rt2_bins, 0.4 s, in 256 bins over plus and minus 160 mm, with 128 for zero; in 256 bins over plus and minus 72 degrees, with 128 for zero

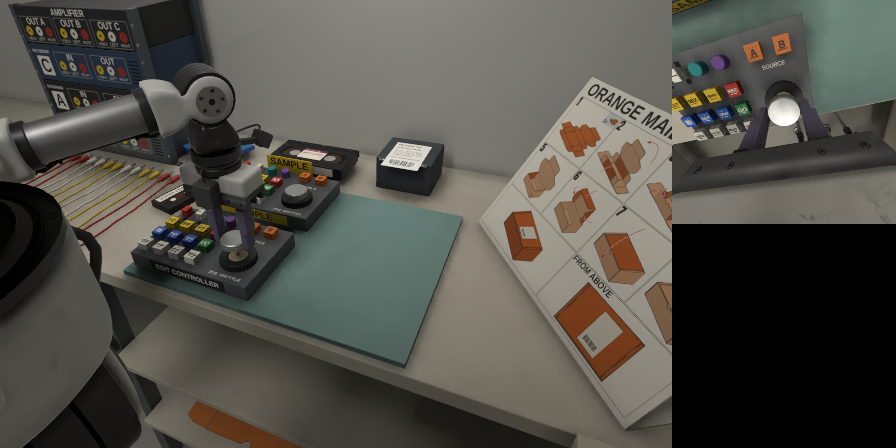R 606 220 70, 0 0 -100, 11 -99 0, 43. Base. Camera 227 -218 470, 69 45 -57, 52 -85 -4

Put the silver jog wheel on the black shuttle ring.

0 128 128 116 128 128 128 179 128 128 128
